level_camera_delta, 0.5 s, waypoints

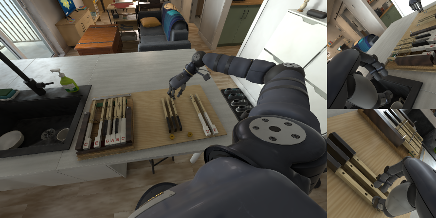R 71 495 478, -4 100 -1, -92 -4 -38, 14, tips 15 32 124, 24 61 126, 6 61 125, -10 40 66, -21 39 59. L -577 365 106, 25 90 35, -52 44 -73, 27, tips 15 -26 124, 24 -68 125, 6 -68 125, -10 -40 66, -21 -39 60. Base. Camera 1497, 0 79 62, 100 0 0

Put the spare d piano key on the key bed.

R502506500500500499500t500499500m500500500r500500500l500500500 L499500500t500500500i500500500m500500500r500500500l500500500 B500500500
